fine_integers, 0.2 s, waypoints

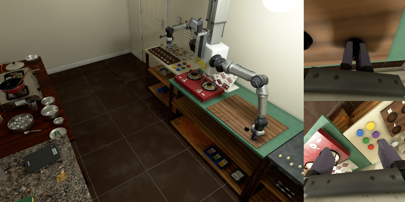R 199 -530 1138, 0 0 -100, -29 -96 0, 94. L -16 775 814, 0 0 -100, 13 99 0, 11. Base. Camera 1208 1562 2165, -27 -73 -63, -93 36 -1
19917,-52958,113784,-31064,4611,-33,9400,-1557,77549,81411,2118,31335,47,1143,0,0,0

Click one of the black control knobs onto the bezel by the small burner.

19916,-52964,113789,-31064,4611,-32,9400,-1575,77496,81506,2120,31334,48,0,5,-25,0
